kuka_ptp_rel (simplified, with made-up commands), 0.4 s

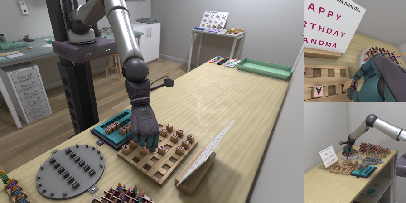R joints 6 70 -22 57 19 21 9, 752 -219 92, -1 1 -100, 85 -53 -1, 6, tips 15 32 124, 16 61 125, 7 45 63, -10 42 56, -22 41 51. Torso joints 752. Camera 1024 -537 503, -55 66 -51, 76 65 2

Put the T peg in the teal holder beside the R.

PTP_REL {A1 -15.94, A2 5.96, A3 -22.49, A4 4.39, A5 3.30, A6 16.71, A7 40.08}
GRIP(0.0)
